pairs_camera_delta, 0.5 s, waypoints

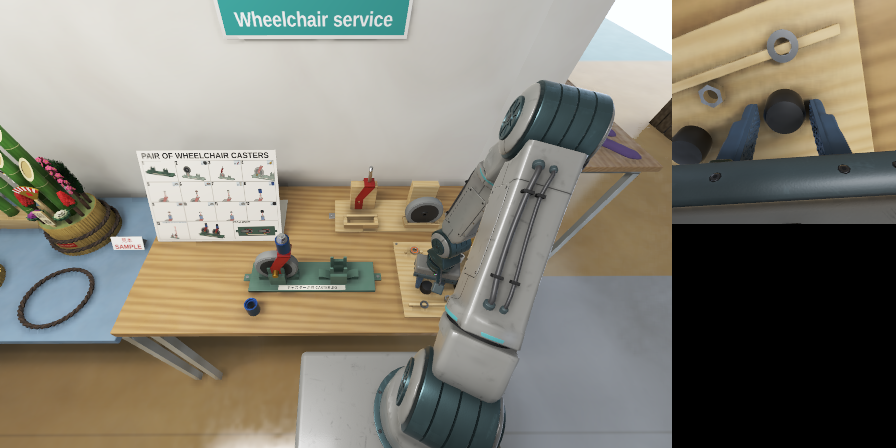R 270 181 855, 0 63 77, -97 -18 15, 45. Base. Head 0 51. Camera 799, 0 -63 -78

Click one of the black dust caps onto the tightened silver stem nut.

position x=-2 y=-10 z=-12 rotation rx=+0.0 ry=-0.3 rz=-0.4 grip=-19 | base forward=+0 left=+0 turn_left=+0.0
